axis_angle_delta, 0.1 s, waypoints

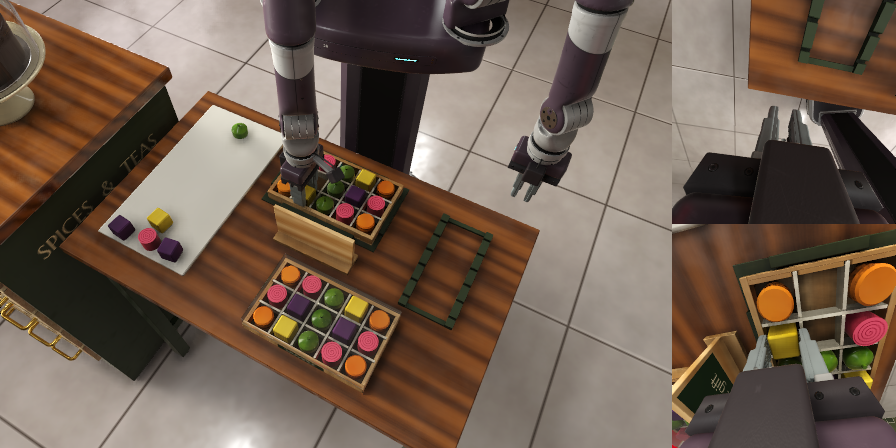R 351 -92 42, 0 0 -100, -97 26 0, 39. L 291 354 112, 1 0 -100, -26 -97 0, 16. Base. Camera 952 122 939, -51 -12 -85, -24 97 0

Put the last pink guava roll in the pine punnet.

right position: 0.5 -0.7 6.5; rotation: -0.32 0.95 -0.04 0.4
left position: 0.0 0.0 0.0; rotation: 0.98 -0.03 0.19 0.4
base: 0.0 0.0 0.0
